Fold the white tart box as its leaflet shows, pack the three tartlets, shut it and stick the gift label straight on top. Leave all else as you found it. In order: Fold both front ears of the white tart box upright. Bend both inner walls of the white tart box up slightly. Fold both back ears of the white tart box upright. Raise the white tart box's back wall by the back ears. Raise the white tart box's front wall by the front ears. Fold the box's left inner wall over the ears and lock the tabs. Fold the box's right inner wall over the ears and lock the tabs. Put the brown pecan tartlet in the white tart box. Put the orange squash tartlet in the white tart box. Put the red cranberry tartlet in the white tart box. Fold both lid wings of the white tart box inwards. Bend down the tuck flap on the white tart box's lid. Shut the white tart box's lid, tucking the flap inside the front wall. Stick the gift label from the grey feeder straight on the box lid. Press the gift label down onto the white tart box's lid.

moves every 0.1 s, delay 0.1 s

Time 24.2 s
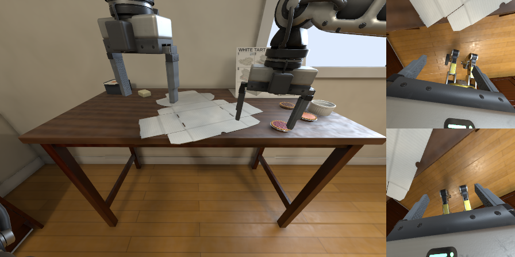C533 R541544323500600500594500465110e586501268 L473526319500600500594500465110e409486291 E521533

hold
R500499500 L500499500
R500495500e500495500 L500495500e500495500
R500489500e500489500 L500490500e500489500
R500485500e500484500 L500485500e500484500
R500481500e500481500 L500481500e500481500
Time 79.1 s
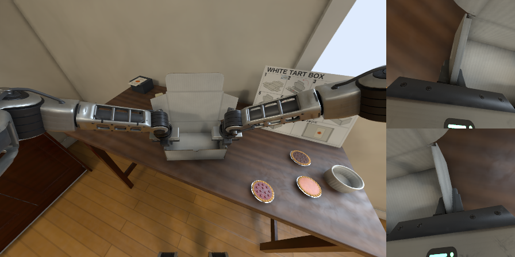C546 R529622348499592538600500502009e584532303 L469624347499593536600500503009e410543301 E500546

R500521500
R500520500
hold
hold
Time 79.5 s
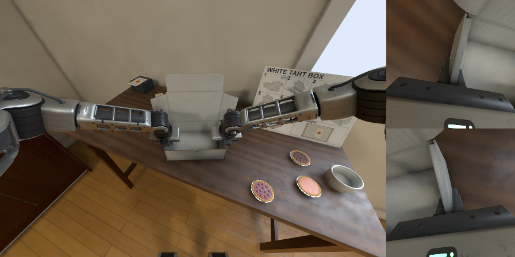C545 R529623348499593537600500502010e584532303 L469624347499593536600500503009e410543301 E500546

hold
hold
R500512501 L500503501
R500506501 L500502501501501500507
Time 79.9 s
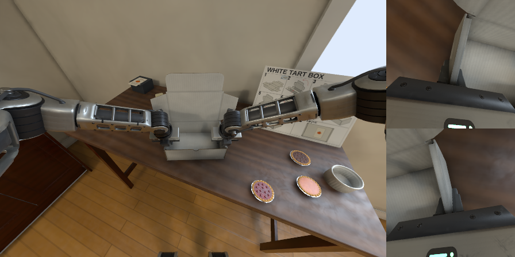C545 R529623348499593537600500502010e584532303 L469624347499593536600500503009e410543301 E500546

R500502501 L500501501
R500500501501500500516 L499501501501501500517
hold
L499502501
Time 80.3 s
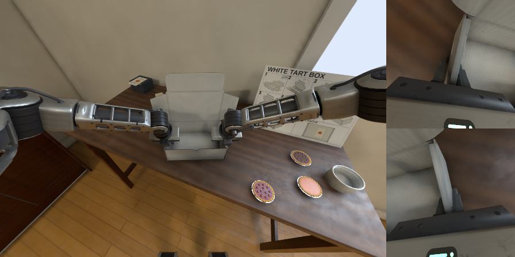C546 R529623347499593536600500502015e584531302 L469623346499593536600500503026e409542300 E500546

hold
R500500501 L500501501
R500490500 L500491500
R500475501500500500504 L500476501500500500504
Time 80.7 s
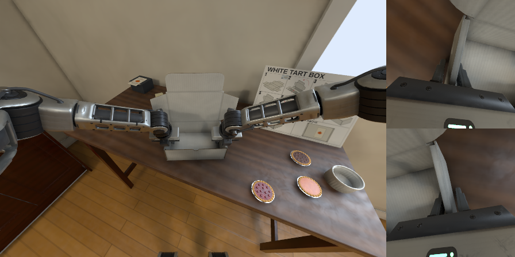C546 R529623347499593537600500503026e584531302 L469623346499593537600500503026e409542300 E500546

R500454501 L500453501e491472498
R504443499500500500511 L498439501499501500508
R525462493500501500500 L490442506494507502500
R548491487499501500511e540490472 L481452511487513503507
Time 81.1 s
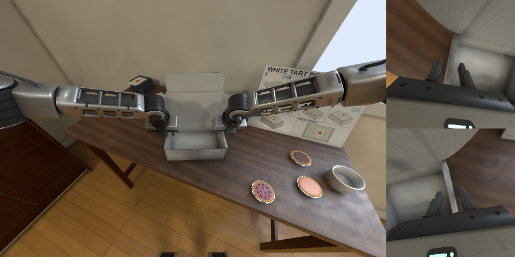C546 R530605347499593537600500503041e588521299 L469605347499593537600500502039e406532299 E500546

R561507485499501500500e547507465 L477457514484516503500
R562509484499502500511e548515459 L476458514484517502507
R561509483e545519454 L477461512485516502500
R561508484499501500511e537517453 L480465511487514502503
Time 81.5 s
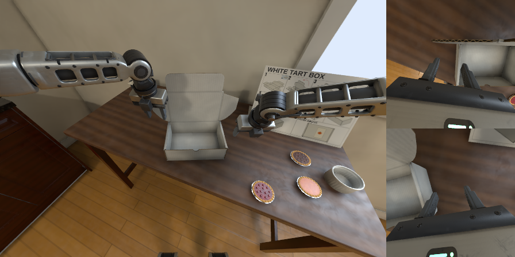C546 R556605340500593536600500500063e612525279 L458584352501599514597502478053e404522297 E500546

R561508485499501500500e531512452 L485473509490511502500
R561508484499502500511e525515452 L489481506492508502500
R561507484e521514450 L494490503496505501500
R561507484499501499509
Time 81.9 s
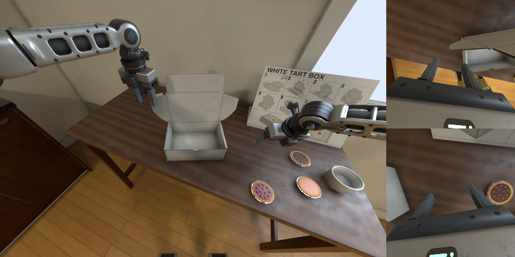C546 R582608334500594535600501498085e624531258 L452573356500600500593499463056e408519299 E500546

R556506486499501499500
R549506488499501500504
R539505491500501500500
R528503493
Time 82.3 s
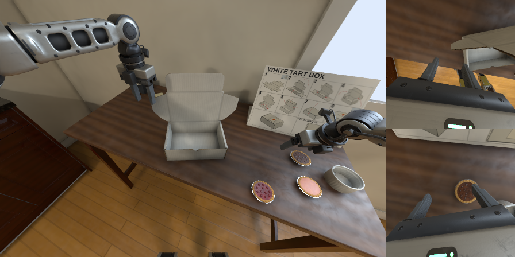C546 R603610329500594534600501497098e627533247 L452572356500600500593500462056e408519299 E500546

R514502496
hold
hold
R500500500
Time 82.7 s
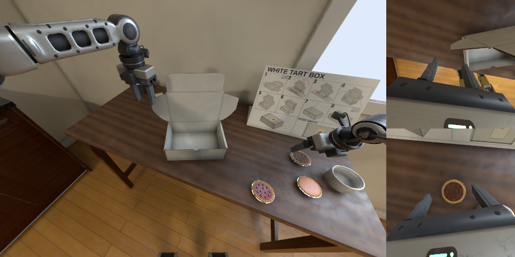C546 R611611327501594534600500497098e627534242 L452573356500600500593500462056e408519299 E500546

hold
hold
hold
L499500500
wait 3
R501515500
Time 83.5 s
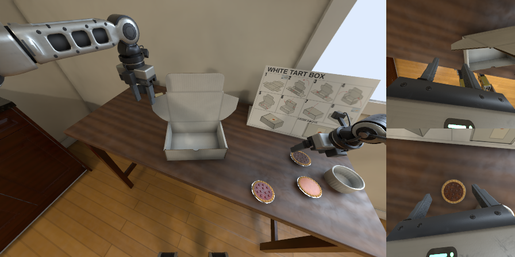C546 R611611327501594535600500497098e627534242 L452573356500600500593500462056e408519298 E500546

R503529501
R503532500
R501525500
R500515500
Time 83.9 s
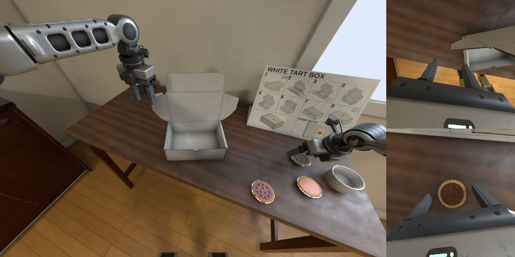C546 R611622327501594534600500497098e626534248 L452573356500600500593500462056e408519298 E500546

R500507500500500500494
hold
hold
hold
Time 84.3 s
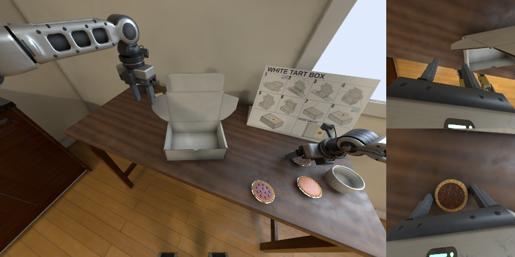C546 R611625327501594534600500497092e626535249 L452573356500600500593500462056e408519298 E500546

R500500500500500500476
hold
hold
hold
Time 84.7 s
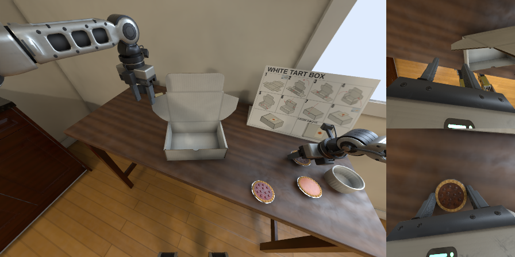C546 R611625327501594534600500497072e626535249 L452573356500600500593500462056e408519298 E500546

R500499500
R500495500
R500488500500500500496
R499474500
R500464500
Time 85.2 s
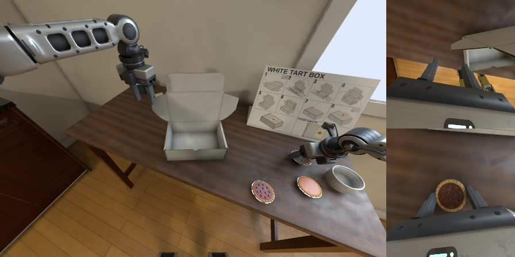C546 R611621327501594534600500497071e627534246 L452573356500600500593500462056e408519298 E500546

R500474500
R500491500
hold
hold
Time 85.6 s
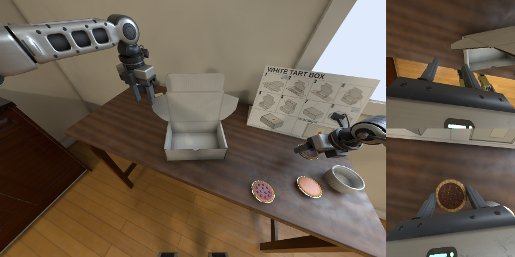C546 R611612327501594534600500497071e627534243 L452573356500600500593500462056e408519299 E500546

hold
hold
R491488503
R478477506
R460478510
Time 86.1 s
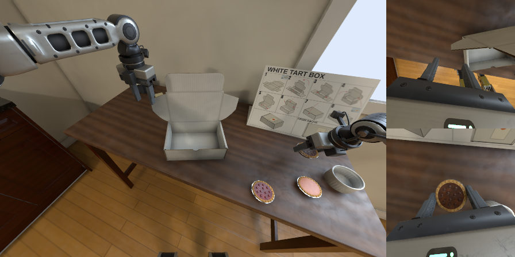C546 R607608328501594534600500497071e627533244 L452573356500600500593500462056e408519298 E500546

R445487514 L500500500
R437492516500499500500
R435495516500498500500e485493548
R435496516e481491550
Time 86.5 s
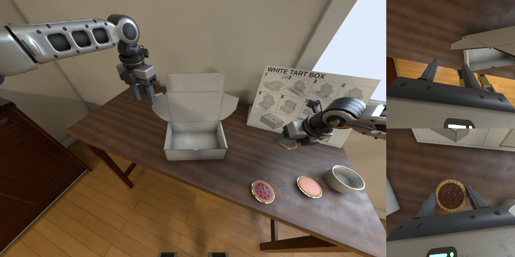C546 R582603334501594534600500498071e623531260 L452573356500600500593500462056e408519298 E500546

R436496516500499500500e475492552
R436496516500499501500e470494550
R436496516500498501500
R436496516
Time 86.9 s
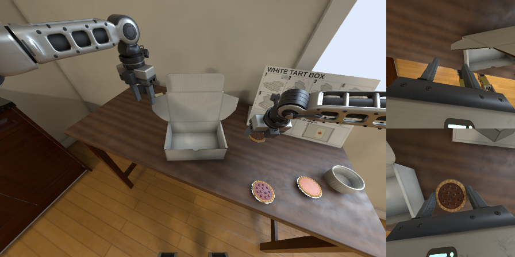C546 R554601341500594534600500500071e610528282 L452572356500600500593500462056e408519298 E500546

R435495516500499500500
R435496516500499500500
R436495516
R436496516500498501500
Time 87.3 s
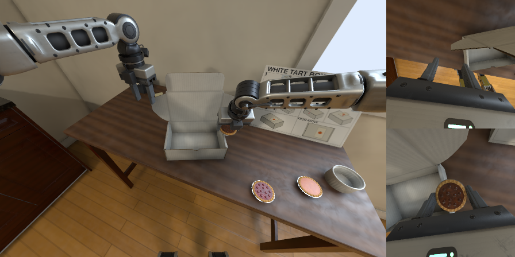C546 R530600347500594534600500501071e595528296 L452572356500600500593500462056e408519298 E500546

R437497515
R441505514501499500500
R450515512501499500500e450510513
R470528508
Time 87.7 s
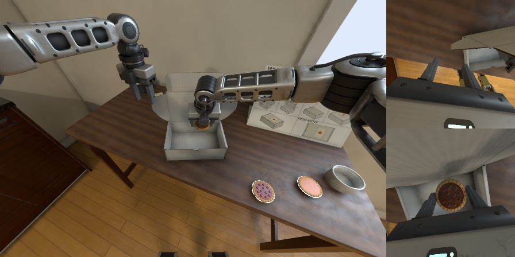C546 R501602353499594534600500503071e566531308 L452572356500600500593500462056e408519298 E500546

R491538503
R502541501
R502537501
R501528500
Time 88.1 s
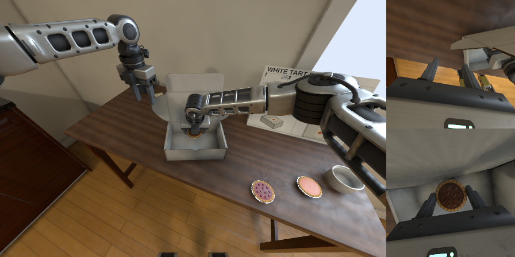C546 R498617354499594534600500503071e561538308 L452573356500600500593500462056e408519298 E500546

R501518500
R501509500
R500504500
hold
